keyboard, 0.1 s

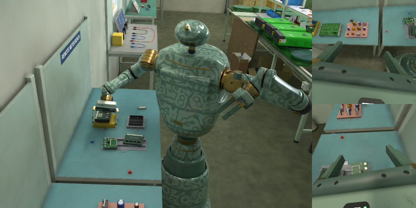R -238 867 1401, 3 53 -85, -98 -14 -12, 110. L 289 573 1025, -72 67 -16, 6 30 95, 110. Base. Camera 1774, 2 47 88, 100 -5 0

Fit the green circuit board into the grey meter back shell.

R> d4 f3 w6 i1 l2
